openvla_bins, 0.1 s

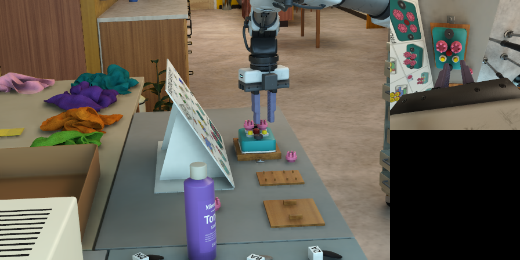R 165 -29 1484, 3 96 29, 96 -11 27, 25. Base. Camera 497, -4 -96 -29

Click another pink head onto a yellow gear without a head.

139 137 118 126 108 122 77 128 128 128
